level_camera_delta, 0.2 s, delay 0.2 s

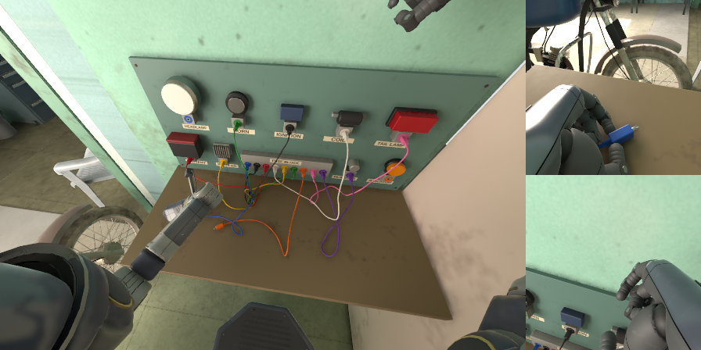R 195 65 373, -48 84 24, 16 -19 97, 24, tips 16 19 106, 16 74 108, 6 43 74, -10 40 66, -22 39 60. L -328 657 376, -26 86 43, 87 3 48, 4, tips 18 -33 107, 18 -60 108, 6 -43 74, -10 -41 66, -21 -39 60. Base. Camera 654, 0 76 65, 100 0 0

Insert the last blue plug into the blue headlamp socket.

R499500500500500500501t499499500i500500500m500500500r500500500l501500499 L499500500500500500496t502478487i505523485m500500497r500500497l501499498 B500500500
